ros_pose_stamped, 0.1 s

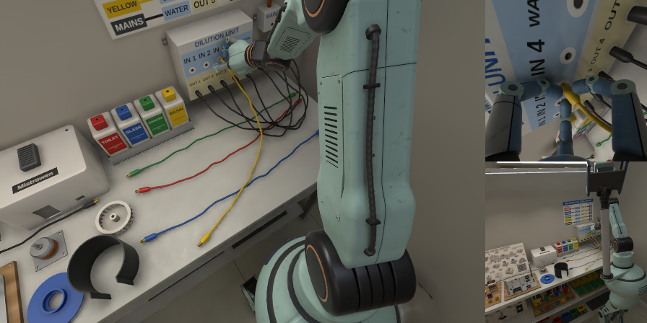R 644 -132 221, 83 21 -51, -56 34 -76, 18, tips 0 -13 128, 17 7 132, -16 9 132. Base. Head -32 58. Camera 28 174 695, 45 -28 -85, -53 -85 0
pose: {position: {x: 0.6441, y: -0.1324, z: 0.2207}, orientation: {x: -0.537, y: 0.685, z: -0.199, w: 0.450}}
gripper: {position: 0.0178}
thumb: {thumb_x: 0.0000, thumb_y: -0.0133, thumb_z: 0.1282}
index: {index_x: 0.0173, index_y: 0.0074, index_z: 0.1323}
middle: {middle_x: -0.0164, middle_y: 0.0086, middle_z: 0.1318}
base: {forward: 0.0000, left: 0.0000, turn_left: 0.000}
head: {pan: -0.557, tilt: 1.011}

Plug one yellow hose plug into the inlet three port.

pose: {position: {x: 0.6406, y: -0.1314, z: 0.2204}, orientation: {x: -0.521, y: 0.678, z: -0.221, w: 0.470}}
gripper: {position: 0.0180}
thumb: {thumb_x: 0.0000, thumb_y: -0.0136, thumb_z: 0.1281}
index: {index_x: 0.0170, index_y: 0.0075, index_z: 0.1321}
middle: {middle_x: -0.0165, middle_y: 0.0091, middle_z: 0.1318}
